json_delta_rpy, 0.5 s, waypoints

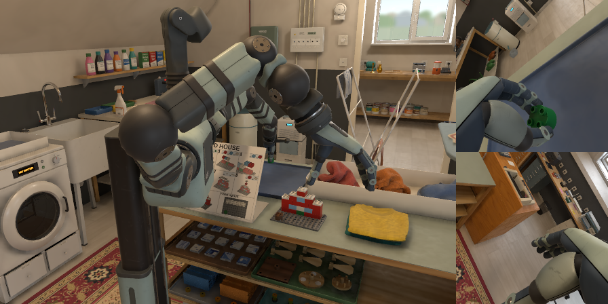R 435 -354 442, 0 0 -100, 100 0 0, 81, tips 13 -10 103, 18 89 104, 3 90 105, -11 90 102. L 311 749 95, 0 -1 -100, 6 -100 1, 25, tips 13 -20 104, 21 -57 105, 5 -58 105, -8 -35 47. Base. Camera 311 -974 701, -12 94 -31, 99 12 -2

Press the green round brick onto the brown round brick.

{"right": {"position": {"x": 0.4, "y": -0.8, "z": -0.4}}, "left": {"position": {"x": 33.3, "y": -117.8, "z": 35.6}, "rotation": {"roll": 0.0, "pitch": 0.1, "yaw": 6.5}, "grip": 0.12, "thumb": {"thumb_x": 2.2, "thumb_y": -18.4, "thumb_z": -5.7}, "index": {"index_x": -1.6, "index_y": 9.8, "index_z": -2.8}, "middle": {"middle_x": -0.2, "middle_y": 7.9, "middle_z": -2.8}, "ring": {"ring_x": 0.0, "ring_y": -1.0, "ring_z": 0.1}}, "base": {"forward": -0.2, "left": 0.0, "turn_left": 0.0}}
